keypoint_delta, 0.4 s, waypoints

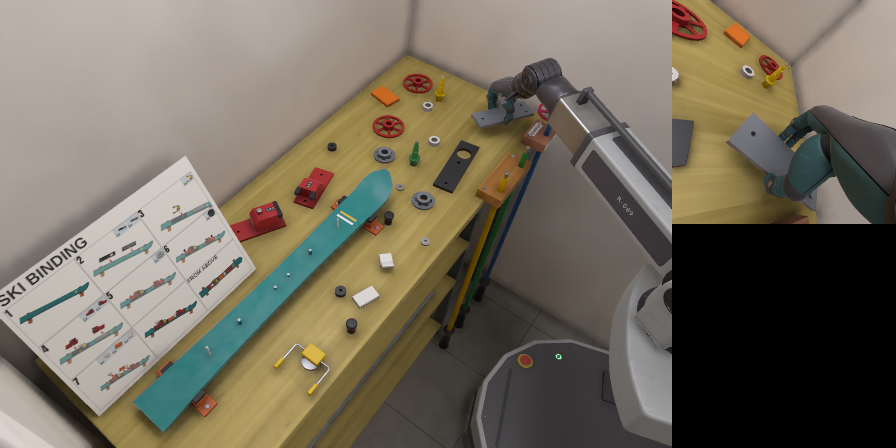R 448 961 1136, 13 99 5, -36 0 93, 49, tips 15 13 122, 23 78 123, 6 78 123, -8 28 65, -17 31 56. Base. Camera 1019, 0 79 61, 100 0 0

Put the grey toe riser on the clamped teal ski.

R471483510484499500524499479t499516497i500491500m501490497r500501498l500500501
